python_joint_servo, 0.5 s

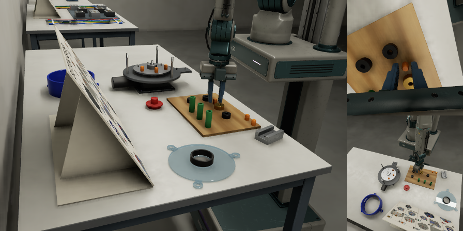R joints -32 41 0 139 -30 0 -17, 324 168 29, 0 0 -100, -98 20 0, 23. Torso joints 611. Base. Camera 724 1112 431, -24 -87 -42, -97 25 4
arm.servo_j([-0.567, 0.720, -0.001, 2.428, -0.519, -0.003, -0.289])
arm.gripper.move(0.023)
torso.move(0.611)
base.move(0.000, 0.000, 0.000)

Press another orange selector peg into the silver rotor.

arm.servo_j([-0.578, 0.736, -0.013, 2.425, -0.522, -0.018, -0.293])
arm.gripper.move(0.000)
